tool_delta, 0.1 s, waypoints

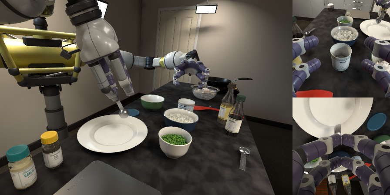R -79 152 486, 34 90 27, -20 -21 96, 0, tips 30 -10 233, 29 11 233, -29 10 233, -29 -9 233. L 258 155 789, -28 34 -90, -96 -1 29, 102, tips 29 64 234, 29 -64 235, -29 -64 234, -29 63 234. Camera 337, 2 33 95, 100 -6 0

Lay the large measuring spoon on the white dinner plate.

R515491538499499498500t501519491i499471485m500472485r500529485 L500500500501500501501i500500500m500500500r500500500
